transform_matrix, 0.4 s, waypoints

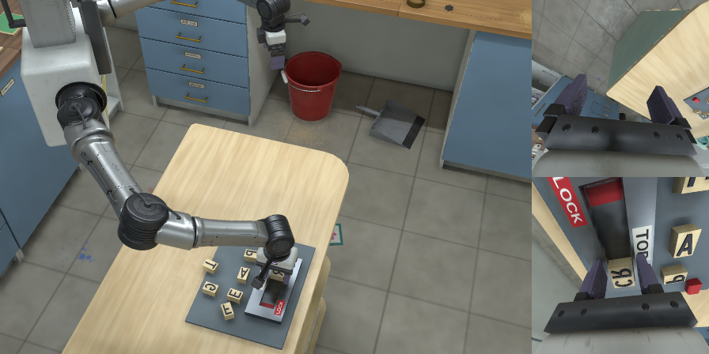R 469 -607 905, 0 0 -100, -86 50 0, 48. L 600 19 1122, 0 0 -100, 0 -100 0, 94. Camera 260 -1530 2368, 13 65 -75, 98 -21 -1
right matrix: -0.503 -0.864 0.001 0.469 -0.864 0.503 0.005 -0.607 -0.005 0.002 -1.000 0.905; gripper: 0.048
left matrix: 1.000 0.001 0.000 0.600 0.001 -1.000 0.000 0.019 0.000 0.000 -1.000 1.122; gripper: 0.094

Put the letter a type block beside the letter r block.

right matrix: -0.230 -0.973 0.001 0.455 -0.973 0.230 0.005 -0.602 -0.005 0.000 -1.000 0.929
